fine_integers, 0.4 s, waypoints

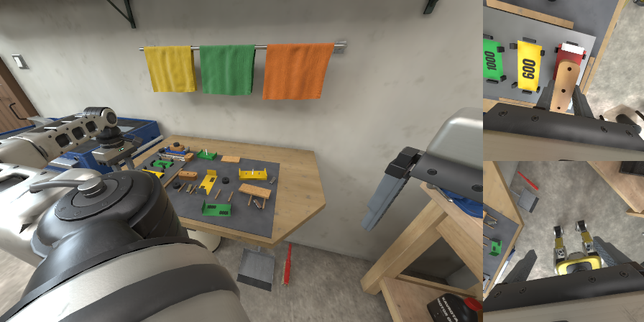R 278 29 282, 0 0 -100, 0 -100 0, 110. L 9 695 77, 0 0 -100, -75 -66 0, 33. Base. Head 56 32. Camera 90 74 432, 47 70 -54, 83 -56 0
27806,2883,28166,31410,-4,5,11000,870,69458,7716,-28581,13025,51,3324,0,0,0,9767,5658

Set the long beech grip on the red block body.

27810,2882,28167,31411,-6,3,11000,873,69466,6635,-28579,13020,51,0,4,3,-3,9765,5659
